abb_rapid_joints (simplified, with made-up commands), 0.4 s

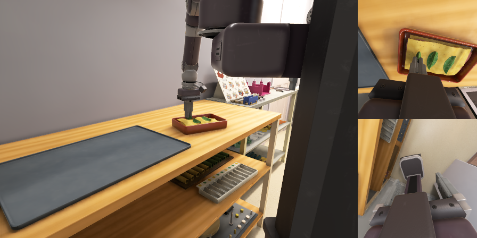R joints -11 14 34 121 0 10 11, 322 -140 1098, 0 0 -100, 0 -100 0, 94. L joints 10 70 18 63 -1 29 22, 526 271 931, 0 1 -100, 52 -85 -1, 3. Torso joints 926. Base. Camera -437 267 1195, 96 5 -29, 5 -100 2
T_ROB_R: MoveAbsJ [-10.8,14.3,34.3,121.0,-0.2,10.4,11.0], v10, fine, tool0;
T_ROB_R: g_MoveTo 94.0;
T_ROB_L: MoveAbsJ [9.9,69.8,18.2,62.8,-0.6,29.2,22.1], v10, fine, tool0;
T_ROB_L: g_MoveTo 2.8;
Set_torso [925.7];
Set_base [0.0,0.0,0.0];

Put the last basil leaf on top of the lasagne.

T_ROB_R: MoveAbsJ [-10.7,14.3,34.3,121.0,0.0,10.4,10.7], v10, fine, tool0;
T_ROB_L: MoveAbsJ [8.7,70.4,17.9,62.0,-0.3,29.7,21.6], v30, fine, tool0;
T_ROB_L: g_MoveTo 3.2;
